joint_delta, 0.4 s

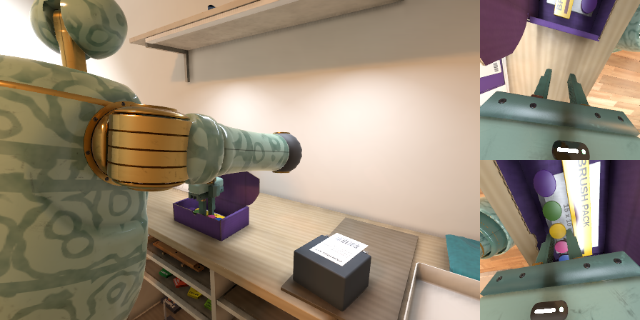R joints 95 12 -96 97 111 -100 30, 458 9 42, -1 1 -100, 100 -5 -1, 24. L joints 90 48 -76 111 124 -120 10, 493 213 115, 0 0 -100, -100 5 0, 32. Torso joints 213. Base. Camera -89 -533 394, 78 58 -21, 59 -80 -1

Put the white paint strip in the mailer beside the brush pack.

R479499494491473513490497 L500500500499500500499500 B500500500
